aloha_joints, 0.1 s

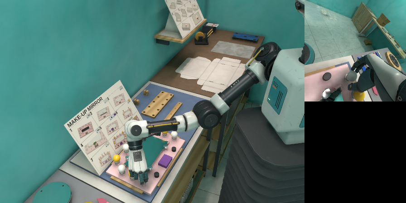R joints 45 -8 49 31 -91 -86, 554 -46 90, 0 0 -100, -5 100 0, 39, tips 11 12 126, 24 65 126, 6 66 126, -10 40 66, -21 39 60. Torso joints 454. Base. Camera 574 659 1024, -8 -80 -60, -99 13 -3
[0.781, -0.147, 0.848, 0.542, -1.588, -1.494, 0.40, 0.011, 0.012, 0.126, 0.024, 0.065, 0.126, 0.006, 0.066, 0.126, -0.010, 0.040, 0.066, -0.021, 0.039, 0.060, 0.454, 0.000, 0.000, 0.000]

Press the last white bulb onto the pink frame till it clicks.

[0.760, -0.147, 0.940, 0.540, -1.649, -1.458, 0.46, 0.015, 0.014, 0.124, 0.023, 0.079, 0.125, 0.006, 0.078, 0.125, -0.010, 0.040, 0.066, -0.021, 0.039, 0.060, 0.454, 0.000, 0.000, 0.000]
